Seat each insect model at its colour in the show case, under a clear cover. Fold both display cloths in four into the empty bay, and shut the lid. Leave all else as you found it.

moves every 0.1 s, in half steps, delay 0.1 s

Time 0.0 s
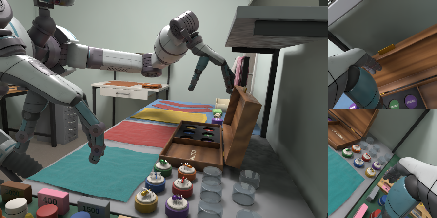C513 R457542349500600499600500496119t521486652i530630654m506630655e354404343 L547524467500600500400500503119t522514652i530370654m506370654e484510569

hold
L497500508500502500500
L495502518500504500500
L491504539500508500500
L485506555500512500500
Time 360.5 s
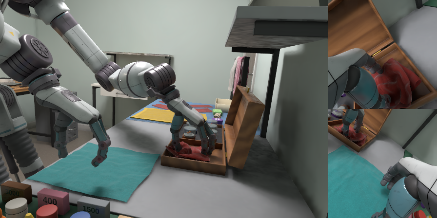C513 R455559380500600500598500481074t521511653i530605655m506606655e379448298 L525572431498600500402498522072t522467653i529382655m506366654e436525533

hold
Li500496499
Li500496499
hold
Li500497500
Lm499499501
Li500497499m499498501
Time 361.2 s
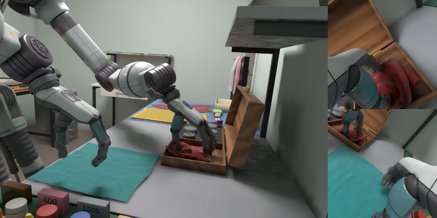C513 R455559380500600500598500481074t521511653i530605655m506606655e379448298 L525572431497600500402497522076t522467653i530376654m506366654e436525533

Li500495499m498498502
Lm498497501
Li500496499m499496500
Li500496498m499495498
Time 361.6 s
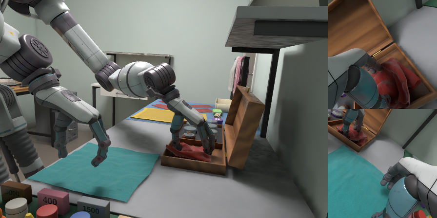C513 R455559380500600500598500481074t521511653i530605655m506606655e378448298 L525572431498600500402498522078t522467653i530371654m505366656e436525533

Lm500495496
L502502501m500495496
L502494501i500501500m501500498
L500482500i500502501m501503501
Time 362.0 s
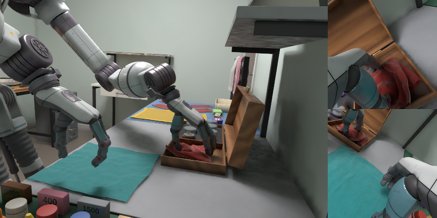C513 R455559380500600500598500481074t521511653i530605655m506606655e379448298 L525572431497600500402497522082t523467653i530367652m505362652e437525533

L500468500i500503501m500503502
L498458499i500502501m500502502
L500454500i500500501
L493458503m500501501
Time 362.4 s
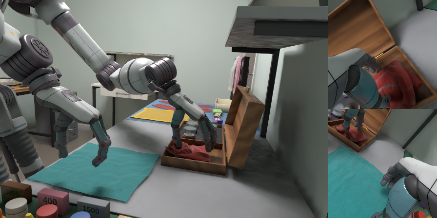C513 R455559380500600500598500481074t521511653i530605655m506606655e378448298 L525566431497600500402497522079t522467653i530370653m506364653e438524533

L482464509i500497499
L473468516501500498500e498498525
L469468518499500497500e495500530
L470470516499500497500
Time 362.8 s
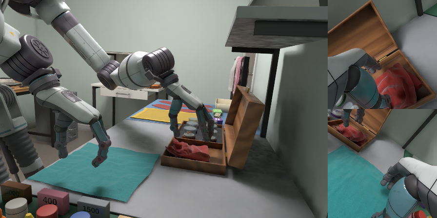C513 R455559380500600500598500481074t521511653i530605655m506606655e379448298 L522558433498600500402498522080t522467653i530367653m506365654e438523536

L470474516
L477478513501500498500
L482482509
L488490504500500500500
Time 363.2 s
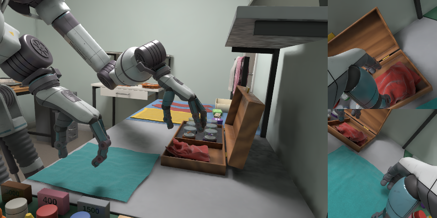C513 R455559380500600500598500481074t521511653i530605655m506606655e378448298 L517553436500600500402500522081t522467653i530366652m506365654e437523541

hold
hold
hold
hold
L502504497498500499500t499506500i500506502m500507500
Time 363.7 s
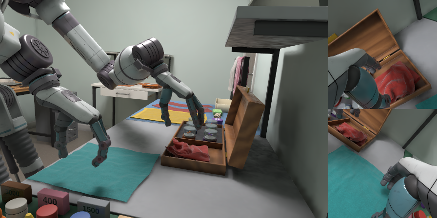C513 R455559380500600500598500481074t521511653i530605655m506606655e378448298 L515551437500600500402500522081t522467653i530366652m506365654e436524541

L506508492499500497500t499505500i500509502m500510500
L510512485499500494500i500511502m500512500
L513514480499500494500t500502500i500510500m500510500
L515518477498500492500t500502500i500510500m500510500
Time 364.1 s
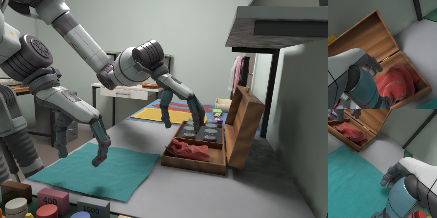C513 R455559380500600500598500481074t521511653i530605655m506606655e379448298 L517553435502600499402502522074t522472653i530378655m506377654e436524540

L515520477498500492500i500509500m500510500
L514522476498500492500t500507500i500509500m500511500
L514520476498500492500i500510500m500511500
L515520474498500492500t500505500i500511500m500511500
